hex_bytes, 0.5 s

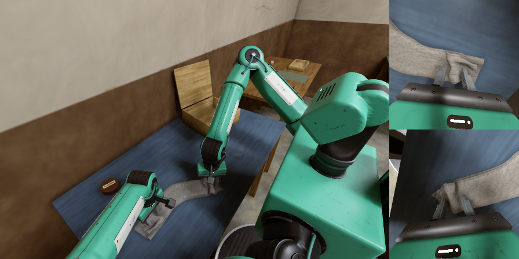R 62 657 471, 1 100 0, -100 1 -5, 36. L -163 657 329, 1 100 1, -49 1 -87, 37. Base. Camera 1473, -1 61 80, 100 1 0

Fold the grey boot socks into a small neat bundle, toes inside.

80E8A28027FE7F87FDDC480676E8068107FC7FED99800800800
